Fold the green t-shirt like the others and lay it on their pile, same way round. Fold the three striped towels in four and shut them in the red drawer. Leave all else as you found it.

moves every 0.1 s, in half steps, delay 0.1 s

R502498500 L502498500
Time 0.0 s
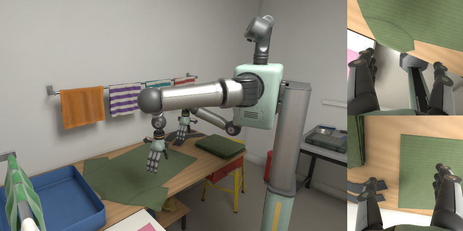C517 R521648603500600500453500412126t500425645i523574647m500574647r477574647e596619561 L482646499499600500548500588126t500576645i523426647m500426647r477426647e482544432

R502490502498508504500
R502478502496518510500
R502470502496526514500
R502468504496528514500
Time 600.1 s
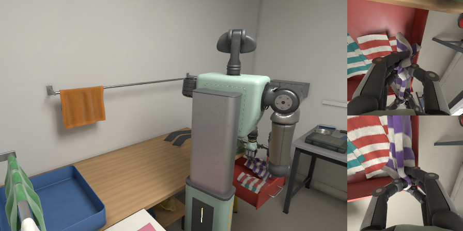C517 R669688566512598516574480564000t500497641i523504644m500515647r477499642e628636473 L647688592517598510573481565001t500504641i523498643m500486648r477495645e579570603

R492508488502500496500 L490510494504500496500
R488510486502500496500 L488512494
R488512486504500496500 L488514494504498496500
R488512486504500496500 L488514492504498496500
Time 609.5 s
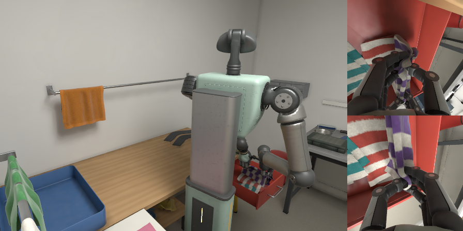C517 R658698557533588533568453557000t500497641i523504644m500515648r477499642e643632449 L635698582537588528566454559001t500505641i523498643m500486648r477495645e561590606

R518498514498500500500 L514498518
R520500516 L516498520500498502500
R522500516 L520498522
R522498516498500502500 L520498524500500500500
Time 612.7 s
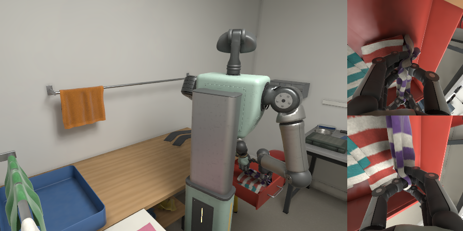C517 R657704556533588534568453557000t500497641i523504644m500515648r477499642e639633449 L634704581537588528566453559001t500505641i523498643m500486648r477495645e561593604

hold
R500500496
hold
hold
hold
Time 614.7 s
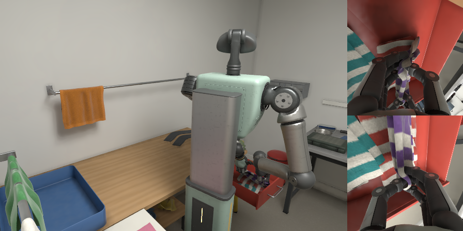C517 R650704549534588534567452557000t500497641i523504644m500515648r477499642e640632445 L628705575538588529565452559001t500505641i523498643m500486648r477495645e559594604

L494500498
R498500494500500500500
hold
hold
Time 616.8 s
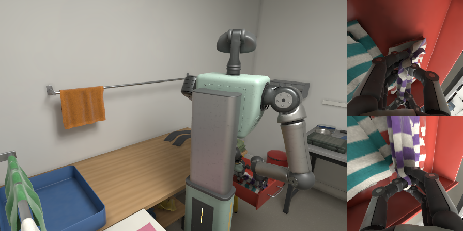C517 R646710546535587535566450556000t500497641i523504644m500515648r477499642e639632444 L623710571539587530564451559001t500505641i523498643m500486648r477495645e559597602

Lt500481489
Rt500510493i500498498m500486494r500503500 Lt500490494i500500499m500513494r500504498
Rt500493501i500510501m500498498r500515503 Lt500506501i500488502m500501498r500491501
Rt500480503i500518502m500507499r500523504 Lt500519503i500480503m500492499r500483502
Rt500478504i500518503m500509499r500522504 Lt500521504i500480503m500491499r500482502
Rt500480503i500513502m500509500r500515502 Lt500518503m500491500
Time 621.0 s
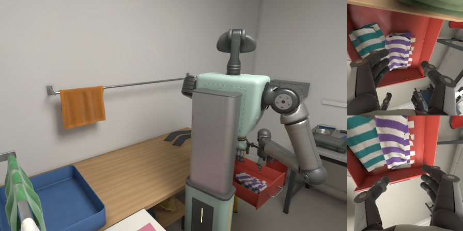C517 R645673545521595523572469562071t500455645i523544647m500544647r477544647e653628447 L622673571525595518571469564071t500545645i523456646m500457647r477456647e557582611

hold
hold
R506500502506502496500t500501500i500499500m500499500r500499500 L498492500502500498500
R514502504510504494500t500502500i500498500m500498500r500498500 L498486502502500496500i500499500m500499500
R518502504512504492500t500503500i500499500m500499500r500499500 L498484502504500496500
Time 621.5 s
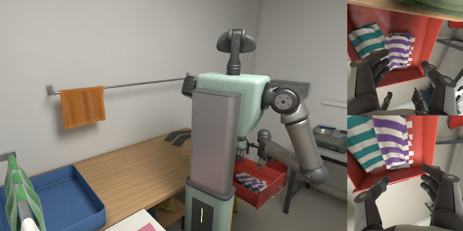C517 R646674545523594525572466560071t500455645i523543647m500543647r477543647e654628447 L622673571526595519570468563071t500545645i523456646m500457647r477456647e557582611

R518504504512504492500t500507500i500497500m500497500r500497500 L498482502506500496500
R520504504514506492500t500502500 L496480502506500496500
R520502504514506494500t500505500i500497500m500497500r500497500 L496478504506500494500t500501500i500499500m500499500r500499500
R520500504516504494500t500501500i500499500m500499500r500499500 L498476506506500494500e506478506
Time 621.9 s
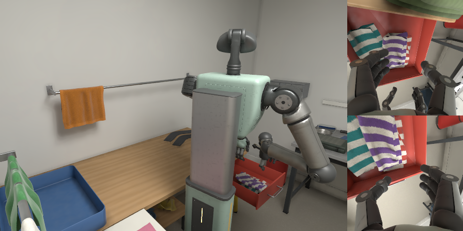C517 R651675546530590533572456554064t500459645i523541647m500541647r477541647e660624445 L622669572530593522569463562072t500545645i523456646m500456647r477456647e557581612

R518502502516504494500t500502500i500496500m500496500r500496500 L496474506506500494500e512468506
R520500502516504494500t500504500i500497500m500497500r500497500e526482490 L496472504508500494500e514470506
R518500500518502494500t500510499i500494500m500494500r500494500e522482486 L498472504508500492500t500501500i500499500m500499500r500499500e512472504
R518502498520502494500t500502500i500498500m500498500r500498500e508486478 L498472504508500492500e520464502
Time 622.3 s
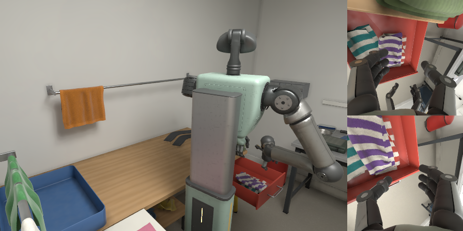C517 R656675547535584542572447546058t500462645i523538647m500538647r477538647e665621442 L622663573534590527567457560073t500546645i523455646m500455647r477455647e559575613

R516502496520502494500t500502500i500496500m500496500r500496500 L496470504508498494500t500502500i500499500m500499500r500499500e528456500
R516500496520500496500t500504500 L496470506508498494500m500499500r500499500e528454498
R516500494520498498500t500510498i500494499m500495499r500495499 L496470506508500492500i500499500m500499500r500499500e528448494
R514502492520498498500t500502500i500497500m500498500r500498500 L496470506508500492500e530444494
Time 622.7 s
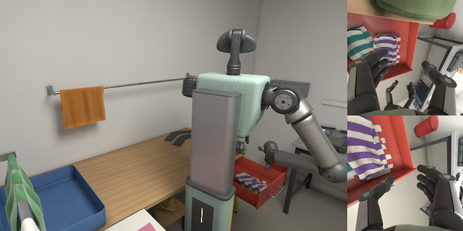C517 R660675547538575554570438537050t500467645i523534647m500534647r477534647e666618436 L622657575539586532564449558075t500547645i523455646m500455647r477455647e564566613

R512502490520498498500t500501501i500495500m500495500r500495500 L496470504508500492500t500501500i500499500m500499500r500499500e532448490
R510502488520496500500t500501500i500499500m500499500r500499500 L496470506510500492500i500499500m500499500e538448486
R508504484520494502500t500508498i500496499m500496499r500496499 L496470506510500494500r500499500e538452482
R506506482520494502500t500502500i500498500m500498500r500498500 L496470504508500494500i500499500m500499500r500499500e532456482
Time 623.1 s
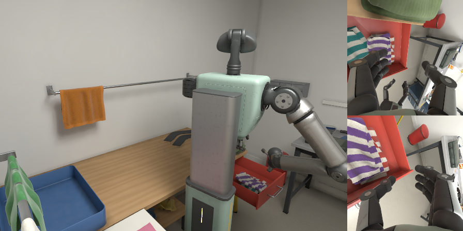C517 R663676545537566566569433529043t500470645i523530647m500531646r477531646e668613429 L621650576545581537561442554076t500548645i523454646m500454647r477454647e572555611

R504508478520494504500t500503500i500495500m500496500r500496500 L496472504508498494500e528464482
R502506476520492506500t500501502m500496501r500496501e516470476 L496474506508498494500e526468482
R498508474518490506500t500503501i500495500m500496500r500496500 L496476506506500492500t500501500i500499500m500499500r500499500e528466480
R496510472516488508500i500495500m500496500r500495500 L494478504506500494500e524472480
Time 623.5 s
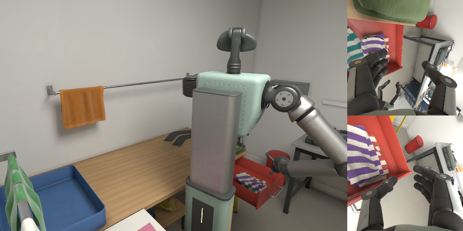C517 R664678540531556577569432522035t500474645i523526646m500527646r477527647e671605423 L621645578549577542557436551077t500548645i523453646m500453647r477453647e578546606

R498506470516488508500t500504500i500496500m500495500r500495500 L498474504506500494500e524468478
R494512466516488510500t500504500i500496500r500495500 L496480504506500496500e526476476
R492512464514488512500t500505500i500496500m500496500r500495500 L496480504506500496500t500501500i500499500m500499500r500499500e524476476
R491512460512488512500i500496500m500495500r500496500 L496482502504500496500e520476478
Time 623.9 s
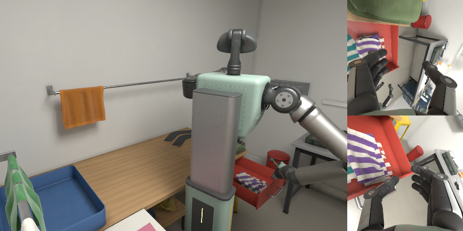C517 R663680534520548585572434520026t500478645i523521646m500522646r477521647e674600419 L621640579552573545555432548078t500549645i523453647m500453647r477453647e584539601

R489512458512486512500t500506498m500497499r500497499 L496486504504500496500e520478476
R487512458512486512500t500515495i500493498m500492498r500493498
R489512458510486514500t500502500i500498500m500498500r500498500
R489510458508486514500t500501502i500497501m500497501r500497501
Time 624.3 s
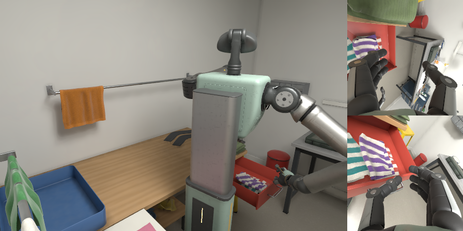C517 R660683524507541591576439522012t500486643i523515646m500516645r477516645e675595416 L621637579553571546553429547079t500549645i523452647m500452647r477452647e587535597

R489510456506486514500t500499502i500498501m500498501r500498501
R487510454506486514500i500497500m500496500r500496500
R487510454506488514500t500506498i500497499m500497499r500497499
R487508454504488514500t500513495i500493498m500494498r500494498
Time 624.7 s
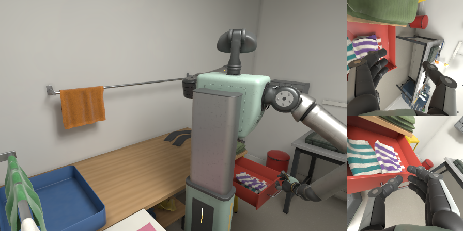C517 R658685515493536593580447527010t500486645i523513646m500513646r477513646e676592414 L621638580553571546553429547079t500549645i523452647m500452647r477452647e587535597

R489506454502488514500t500502500i500498500m500498500r500498500
R489506456502488512500t500501502i500497501m500497501r500497501
R489506458502488512500t500499503i500498501r500498501
R489504460502488512500t500501502i500496501m500497501r500497501
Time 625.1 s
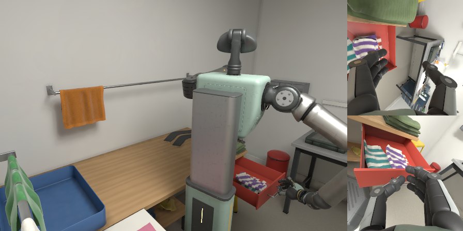C517 R655687505481533592582454533002t500491644i523510646m500510646r477510646e677590413 L621638579553571546553429547079t500549645i523452647m500452647r477452647e587535597

R492502464500490512500t500503500i500495500m500495500r500495500
R494500478t500503500m500495500r500495500
Rt500506498i500497499m500497499r500497499
R498498500t500515493i500493497m500492497r500493497
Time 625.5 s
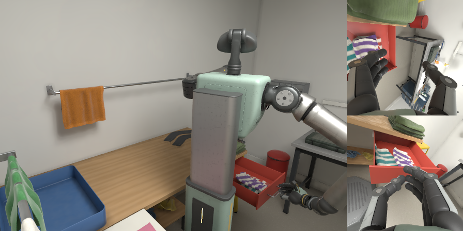C517 R654688499474531591583460538000t500492645i523505647m500507647r477505647e677589412 L621638579553571546553429547079t500549645i523452647m500452647r477452647e587535597

Rt500511495i500495498m500494497r500497498
Rt500503499i500499500m500497499r500501500
Ri500502501
Rt500501499 L496498498
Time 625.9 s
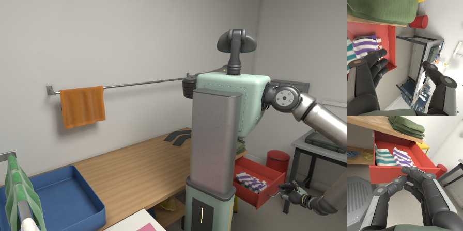C517 R654688499474531591583460538000t500496644i523501645m500509648r477503645e677589412 L621638579553571546553429547079t500549645i523452647m500452647r477452647e587535597

Rt500501499 L494498498
hold
Rt500502499 L496498500
hold
hold
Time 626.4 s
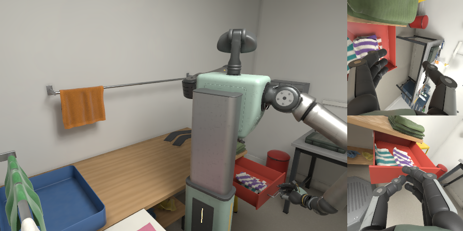C517 R654688499474531591583460538000t500494645i523503646m500509648r477504646e677589412 L621637579553571546553429547079t500549645i523452647m500452647r477452647e587535597

R496512496500498502500
R494526492498494506500
R490534492498494508500
R488536494498494508500
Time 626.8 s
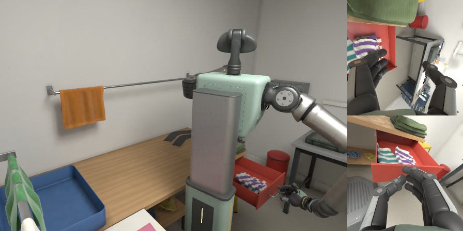C517 R653692498470531590584463540000t500494645i523503646m500509648r477504646e676591413 L621637579553571546553429547079t500549645i523452647m500452647r477452647e587535597

R486540496496492510500
R486544498496492510500
R484544502496492510500
R482540504496490510500
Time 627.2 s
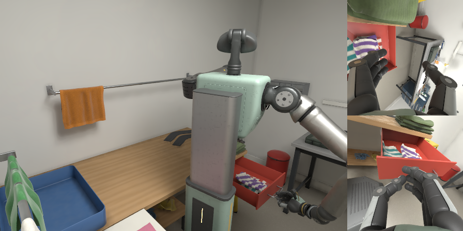C517 R650701497463530588584470545000t500494645i523503646m500509648r477504646e673598416 L621637579553571546553429547079t500549645i523452647m500452647r477452647e587535597

R480538508496490510500
R478534512496492508500
R474530518494494508500
R472524520494494506500
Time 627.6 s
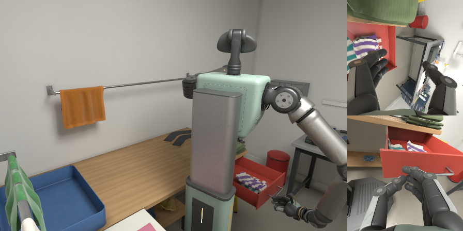C517 R646709499455529585583477551000t500494645i523503646m500509648r477504646e670606422 L621637579553571546553429547079t500549645i523452647m500452647r477452647e587535597

R474518522496496504500
R478514518498496504500
R486508512
hold
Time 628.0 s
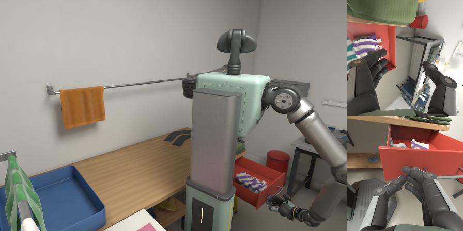C517 R641713504451529583582482555000t500494645i523503646m500509648r477504646e669611427 L621637579553571546553429547079t500549645i523452647m500452647r477452647e587535597

hold
hold
R494498504
R488498510
R486498512498500500500
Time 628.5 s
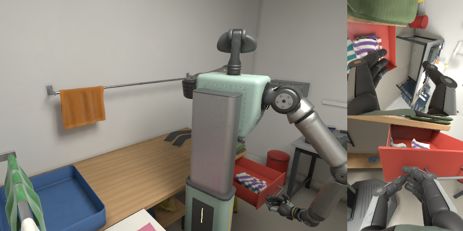C517 R641714505451529582582482555000t500494645i523503646m500509648r477504646e668612427 L621637579553571546553429547079t500549645i523452647m500452647r477452647e587535597

R486498512
R488498512500500500500
R486498512
R486500514
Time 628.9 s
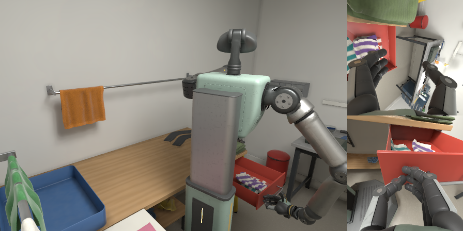C517 R638713507451529582582482555000t500494645i523502645m500509648r477504646e668612428 L621637579553571546553429547079t500549645i523452647m500452647r477452647e587535597

R478498520
R470498526e502508516
R462498530
R460498533498498500500
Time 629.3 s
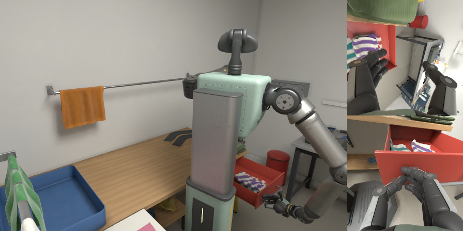C517 R637714510451529582582482555000t500494645i523501644m500509648r477504646e669613429 L621637579553571546553429547079t500549645i523452647m500452647r477452647e587535597

R458498535
R458498537
R456498539
R456498539500498502500
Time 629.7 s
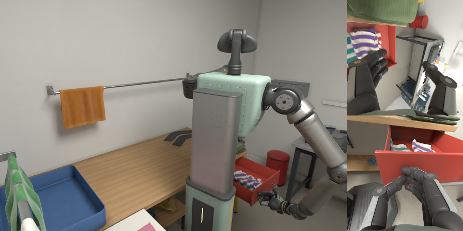C517 R632714516451529582582483555000t500494645i523501643m500509648r477504646e668614432 L621637579553571546553429547079t500549645i523452647m500452647r477452647e587535597

R455498541
R453498543
R451498545
R449498545498498500500
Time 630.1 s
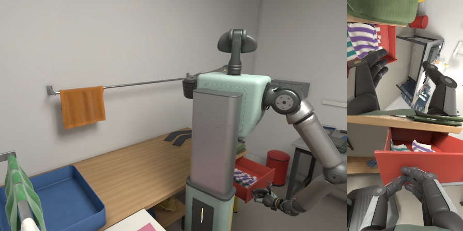C517 R626714523450528582582483555000t500494645i523500643m500509648r477504646e666617435 L621637579553571546553429547079t500549645i523452647m500452647r477452647e587535597

R449498545
R449498545
R447498547498498500500
R447498547
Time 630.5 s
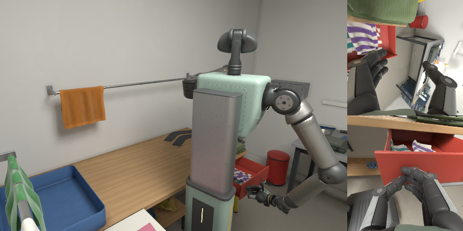C517 R619714530449528581581484556000t500494645i523501643m500509648r477504646e664620438 L621637579553571546553429547079t500549645i523452647m500452647r477452647e587535597

R447498547
R447498547498500500500
R447498547e486518534
R449498547498498500500e486516536
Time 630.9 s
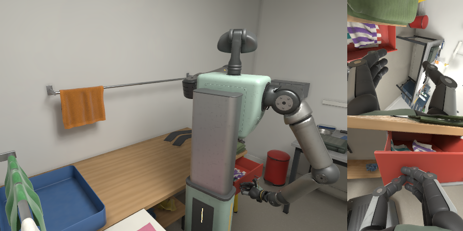C517 R611714539449528581581485556000t500494645i523501643m500509648r477504646e661623443 L621637579553571546553429547079t500549645i523452647m500452647r477452647e587535597

R449498547
R449498545498498500500
R449498545
R451498545498498500500
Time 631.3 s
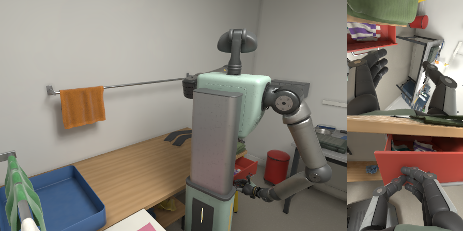C517 R604714547448528581581486557000t500494645i523500643m500509648r477504646e658626449 L621637579553571546553429547079t500549645i523452647m500452647r477452647e587535597

R451498543
R453498541
R453498541
R454498539498498500500
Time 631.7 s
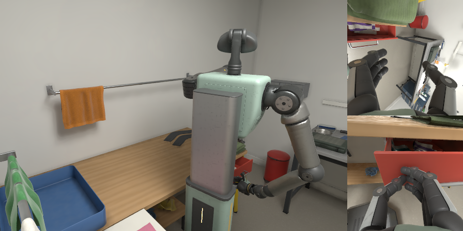C517 R598714555448528580581486557000t500494645i523500643m500509648r477504646e654629454 L621637579553571546553429547079t500549645i523452647m500452647r477452647e587535597

R456498537
R458498535
R458498533
R460498531
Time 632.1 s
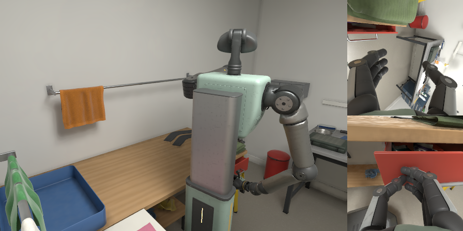C517 R592714561447528580581487558000t500494645i523500643m500509648r477504646e651631459 L621637579553571546553429547079t500549645i523452647m500452647r477452647e587535597

R462498528498498500500
R464498528
R466498524
R472498518
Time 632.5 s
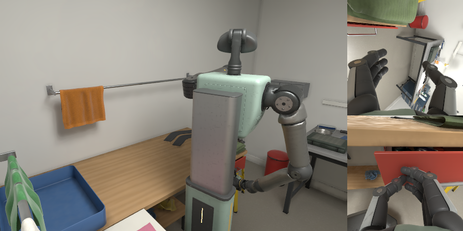C517 R588714566447528580580488558000t500494645i523500643m500509648r477504646e648632463 L621637579553571546553429547079t500549645i523452647m500452647r477452647e587535597

Re498502514
hold
hold
R480498510
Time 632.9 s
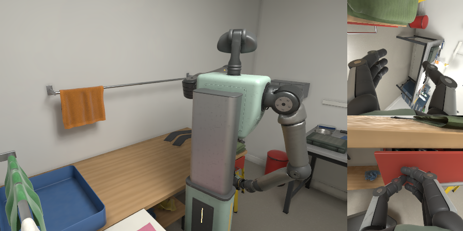C517 R587714566447528580580488558000t500494645i523500643m500509648r477504646e647633464 L621637579553571546553429547079t500549645i523452647m500452647r477452647e587535597

R478498512
R476498514
R474498516
R474498516
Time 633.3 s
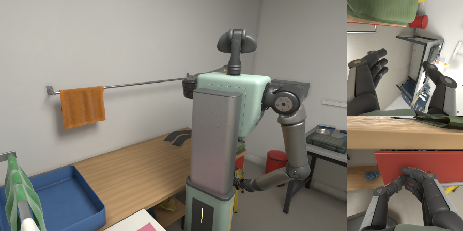C517 R586714568447528580580488558000t500494645i523500643m500509648r477504646e647633465 L621637579553571546553429547079t500549645i523452647m500452647r477452647e587535597

R474498516
R476498514
R476498514
R478498512
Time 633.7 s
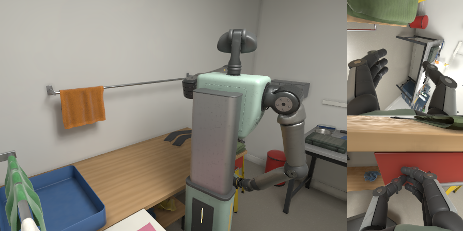C517 R585714569447528580580488558000t500494645i523500643m500509648r477504646e645633466 L621637579553571546553429547079t500549645i523452647m500452647r477452647e587535597

hold
hold
R480498510
R478498512
R476498514
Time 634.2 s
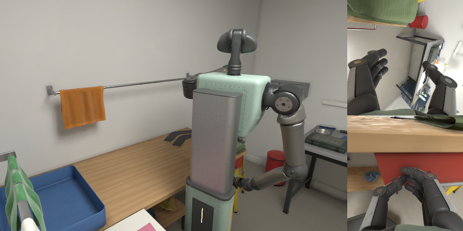C517 R584714570447528580580488558000t500494645i523500643m500509648r477504646e645634467 L621637579553571546553429547079t500549645i523452647m500452647r477452647e587535597

R478498514
hold
hold
R476498510
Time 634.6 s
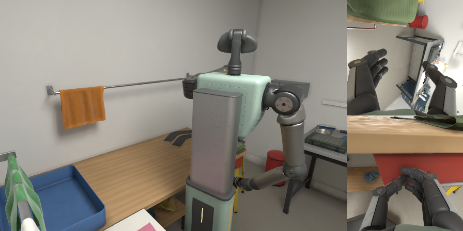C517 R584714571447528580580488558000t500494645i523499642m500509648r477504646e644634468 L621637579553571546553429547079t500549645i523452647m500452647r477452647e587535597

hold
hold
R472496514
R470496516496498498500
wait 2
Rt500512494i500500503m500491496r500495498
